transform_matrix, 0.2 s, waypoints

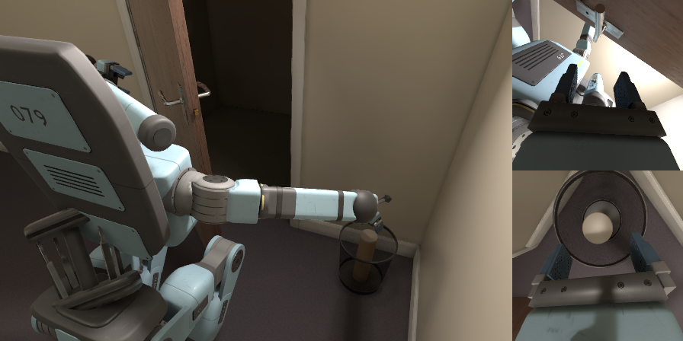R 610 -682 422, 31 -23 -92, -59 -81 0, 94. L 354 209 1069, -5 -97 -25, 28 -25 93, 60. Camera -518 -677 1558, 71 33 -62, 38 -92 -5
right matrix: 0.743 -0.591 0.314 0.610 -0.545 -0.807 -0.227 -0.682 0.387 -0.002 -0.922 0.422; gripper: 0.094
left matrix: 0.959 0.278 -0.047 0.354 0.026 -0.253 -0.967 0.209 -0.281 0.927 -0.250 1.069; gripper: 0.060

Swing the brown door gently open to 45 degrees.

right matrix: 0.744 -0.591 0.313 0.610 -0.545 -0.807 -0.227 -0.682 0.387 -0.002 -0.922 0.422
left matrix: 0.959 0.280 -0.042 0.353 0.031 -0.252 -0.967 0.235 -0.282 0.926 -0.250 1.084
